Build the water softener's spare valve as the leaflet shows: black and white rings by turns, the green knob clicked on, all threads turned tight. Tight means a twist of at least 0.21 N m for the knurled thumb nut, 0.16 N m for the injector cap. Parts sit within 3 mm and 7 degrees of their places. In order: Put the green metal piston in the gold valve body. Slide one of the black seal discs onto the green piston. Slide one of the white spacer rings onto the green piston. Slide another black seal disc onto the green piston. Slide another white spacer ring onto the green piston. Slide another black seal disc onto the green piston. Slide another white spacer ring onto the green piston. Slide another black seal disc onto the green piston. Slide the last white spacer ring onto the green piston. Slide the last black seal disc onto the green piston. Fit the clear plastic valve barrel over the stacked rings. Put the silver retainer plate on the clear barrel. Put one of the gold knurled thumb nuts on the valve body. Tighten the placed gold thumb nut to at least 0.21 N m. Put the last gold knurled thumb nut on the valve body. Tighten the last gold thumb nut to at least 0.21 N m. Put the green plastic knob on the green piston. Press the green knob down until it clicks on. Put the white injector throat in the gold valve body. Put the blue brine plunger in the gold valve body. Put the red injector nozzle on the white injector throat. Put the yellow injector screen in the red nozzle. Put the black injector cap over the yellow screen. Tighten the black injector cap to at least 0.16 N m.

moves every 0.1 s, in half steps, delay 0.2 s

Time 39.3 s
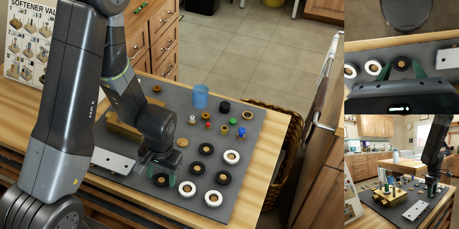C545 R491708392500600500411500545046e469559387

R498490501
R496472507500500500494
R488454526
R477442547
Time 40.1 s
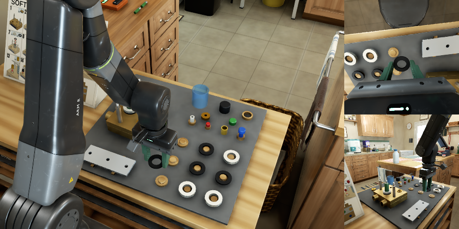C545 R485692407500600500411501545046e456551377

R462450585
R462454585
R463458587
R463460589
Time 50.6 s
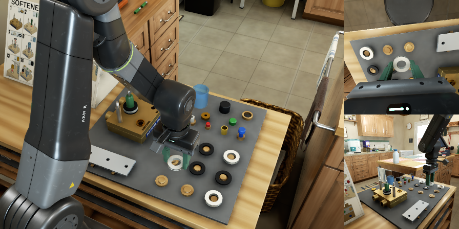C545 R499691401500600499411501545046e463551374

R446462582
R447464584
R446468584
R446470584
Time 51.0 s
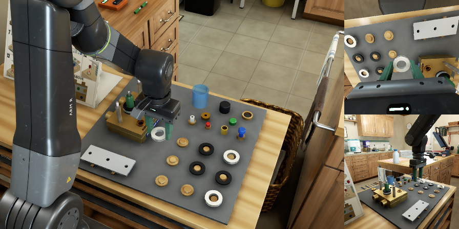C545 R487682420500600500411501545046e454550375

R446472584
R446474584
R448480583
R450486575
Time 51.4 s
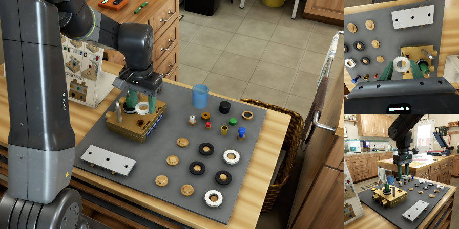C545 R474675441500600500411500545046e447551380

R461492561
R470498543
R482504526
R490508514
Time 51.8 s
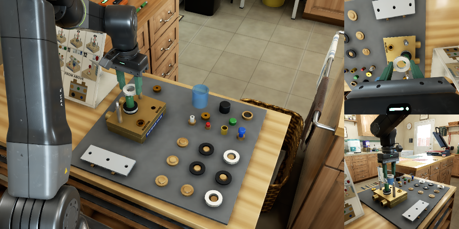C545 R467674453500600500411500545046e444555387

R496506507
R498504501
hold
R501500498
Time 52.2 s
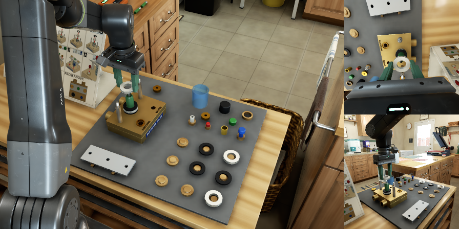C545 R465676456500600500411500545046e443556389

hold
hold
hold
hold
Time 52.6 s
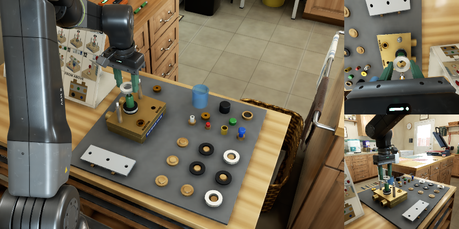C545 R465676456500600500411500545046e443556390

R501498496
hold
R501498496
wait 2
R501518498
R501536498
R501542498
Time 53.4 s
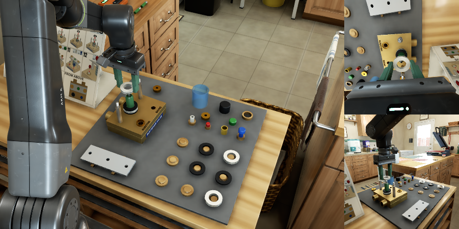C545 R465677456500600500411500545046e443557391

R499540498
R499542498
R501540496
R501532498
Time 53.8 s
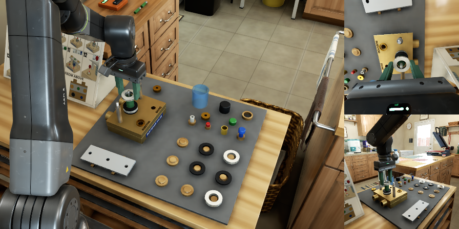C545 R465687455500600500411500545046e444561396

R501520498
R499510498
R501504498
R501502498
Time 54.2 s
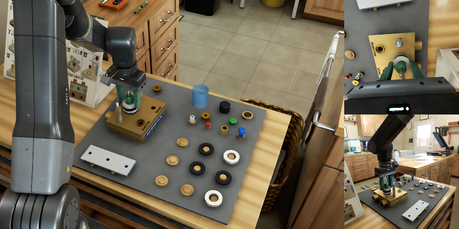C545 R465693455500600500411500545046e444563399

hold
hold
R501498498500500500512
hold
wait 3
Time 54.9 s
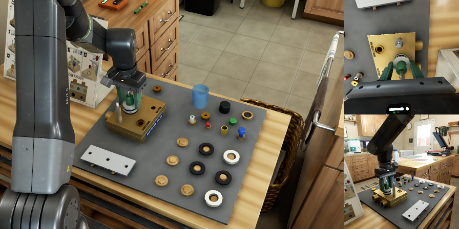C545 R466693455500600500411500545046e444563400

hold
R499494498
R499476498
R501454496
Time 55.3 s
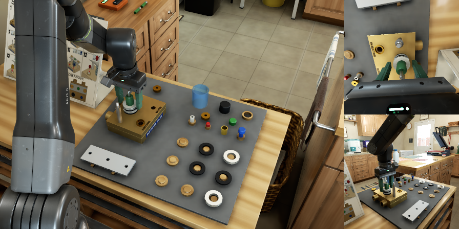C545 R465693455500600500411500545058e444563400

R506432495
R513424491
R536438477
R562462460
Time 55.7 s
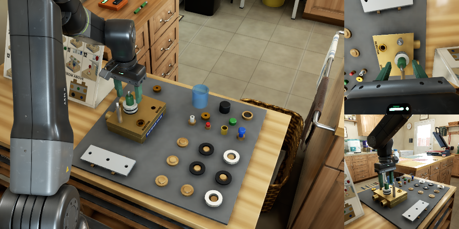C545 R467680455500600500411500545058e444557391

R582488450
R591504446
R592518444
R590528444
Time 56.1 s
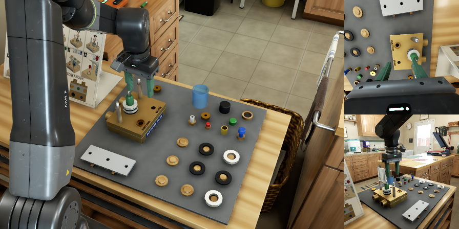C545 R481675446500600500411500545058e451554385

R588534445
R587538447
R585542448
R582548450
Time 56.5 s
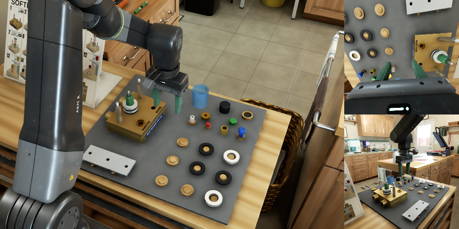C545 R503683433499600500411499545058e463556385

R576552454
R567554459
R549548469
R532540478
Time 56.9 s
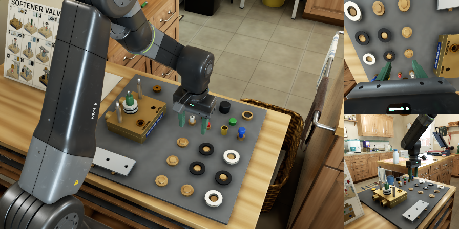C545 R520695423499600500411499545058e476563387

R516528488
R506520493
R501512496
hold
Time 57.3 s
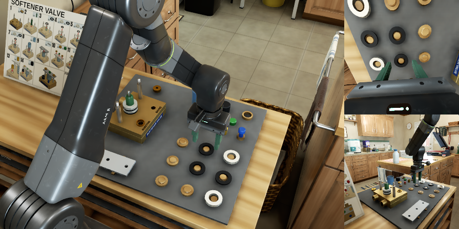C545 R525702419500600500411500545058e482567390

R498500499
R498500499
hold
hold
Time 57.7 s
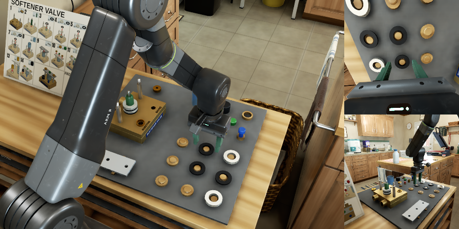C545 R525703419500600500411500545058e482568390

hold
R498500499
R498500501
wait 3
R498508501
R499518504
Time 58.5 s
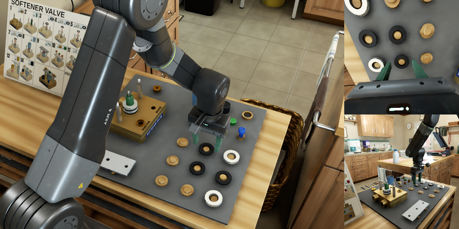C545 R525703420500600500411500545058e482568390

R499518504
R498514501
R498508499
R499504498
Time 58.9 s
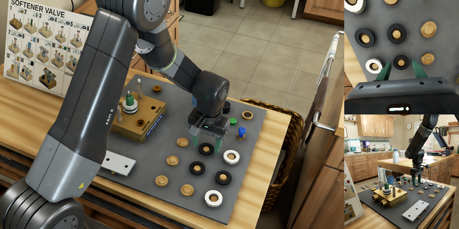C545 R525707421500600500411500545058e483570393

hold
hold
hold
R498500499500500500483
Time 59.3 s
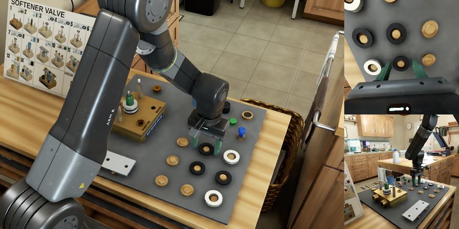C545 R525708421500600500411500545058e484571393

hold
hold
hold
hold
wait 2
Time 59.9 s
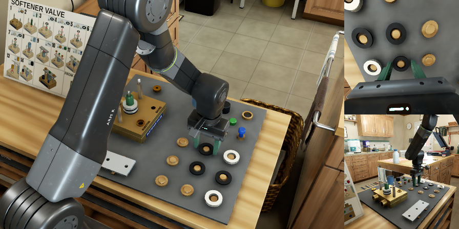C545 R525708421500600500411500545046e484571393

R501498498500500500494
R498486499
R493468502
R476450511
R453436524
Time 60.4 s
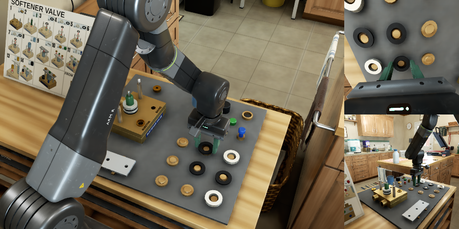C545 R524703421500600500411500545046e482569392

R433434534
R425440542
R422448545
R417452546
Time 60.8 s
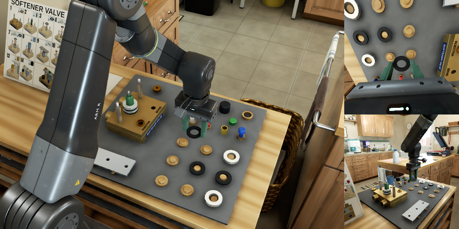C545 R509690430500600500411500545046e470560388

R415456546
R415458546
R415462547
R415466547
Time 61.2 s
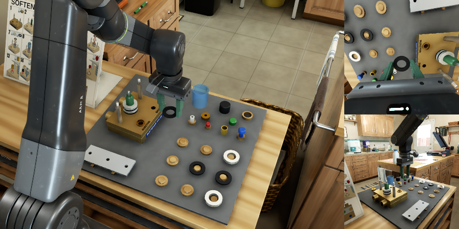C545 R491680440500600500411500545046e457556386

R415470546
R418476544
R430484537
R447494530
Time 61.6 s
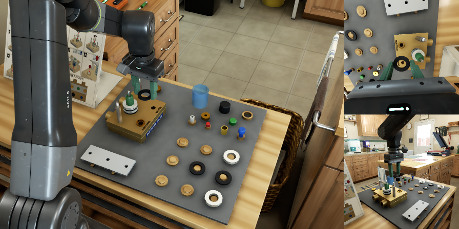C545 R473675451500600500411500545046e447555387

R463502518
R476506510
R488506505
R496506501
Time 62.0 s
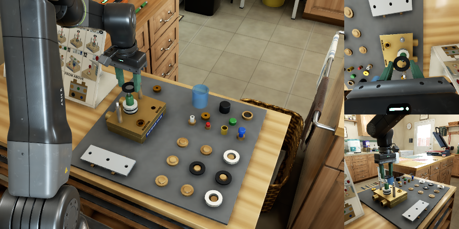C545 R466675455500600500411500545046e443556389

R499504498
hold
hold
hold
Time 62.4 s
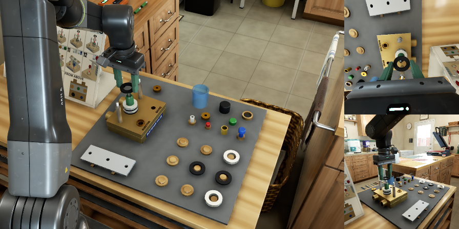C545 R465676456500600500411500545046e443556390

hold
hold
hold
R503500497
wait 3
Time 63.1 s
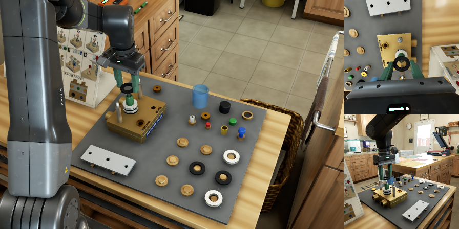C545 R466677455500600500411500545046e443556390

R499514498
R499532498
R501540498
R501536498
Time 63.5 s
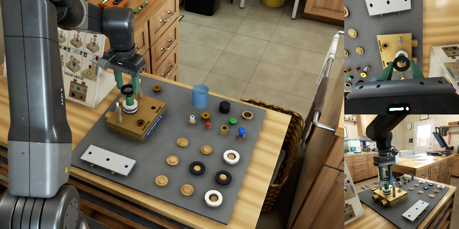C545 R465680455500600500411500545046e443558392

R501534496
R499532496
R499526498
R501516498
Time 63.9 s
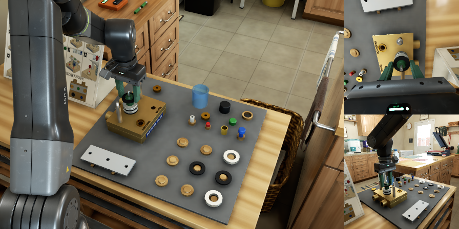C545 R466688455500600500411500545046e444561397

R501510498
R501506498
hold
hold
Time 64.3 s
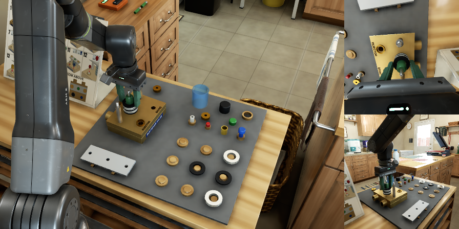C545 R466691455500600500411500545046e444563399

hold
R501498498500500500512
hold
hold
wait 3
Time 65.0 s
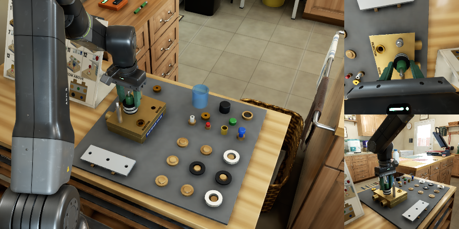C545 R466691455500600500411500545058e444563399

R499486498
R499466498
R501446496
R503432497
